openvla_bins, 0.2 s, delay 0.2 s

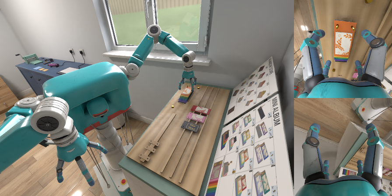R -205 216 452, 12 82 56, 79 -41 45, 126, tips 0 -73 123, 72 0 123, 0 72 123, -72 0 123. L 298 -87 1012, 13 82 56, 95 -27 18, 109, tips 0 62 123, 61 0 124, 0 -61 124, -62 0 123. Base. Camera 611, -13 -82 -56

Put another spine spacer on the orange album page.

128 128 128 128 128 128 255 128 128 128 128 128 128 128 128 128 128 128 128 108 149 105 123 93 104 221 128 128 128 128 128 128 128 128 128 128 128 128 128 128 128
